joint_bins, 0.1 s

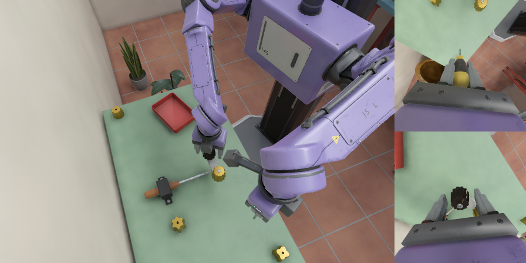R joints 119 -9 55 71 -23 -80 46, 492 95 95, -1 0 -100, -63 78 1, 64. L joints 157 15 2 78 14 -96 128, 536 340 296, -2 1 -100, -99 -17 1, 28. Torso joints 675. Base. Camera 713 376 823, -27 -43 -86, -81 58 -3

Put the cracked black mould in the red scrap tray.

128 128 128 128 128 128 128 72 128 128 128 128 128 128 128 0 128 128 128 128
